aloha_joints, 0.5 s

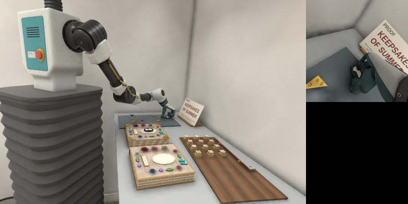R joints 33 4 52 -20 -54 40, 612 -321 6, 0 0 -100, 83 -56 0, 28, tips 16 17 107, 16 76 108, 7 43 74, -10 40 66, -21 39 60. Torso joints 462. Base. Camera -488 -705 398, 88 41 -23, 43 -90 5
[0.582, 0.064, 0.900, -0.349, -0.951, 0.706, 0.29, 0.016, 0.017, 0.107, 0.016, 0.076, 0.108, 0.007, 0.043, 0.074, -0.010, 0.040, 0.066, -0.021, 0.039, 0.060, 0.462, 0.000, 0.000, 0.000]

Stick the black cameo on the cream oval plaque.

[0.581, 0.064, 0.900, -0.349, -0.951, 0.706, 0.07, 0.016, 0.027, 0.104, 0.017, 0.064, 0.105, 0.007, 0.043, 0.071, -0.010, 0.040, 0.063, -0.021, 0.040, 0.057, 0.462, 0.000, 0.000, 0.000]
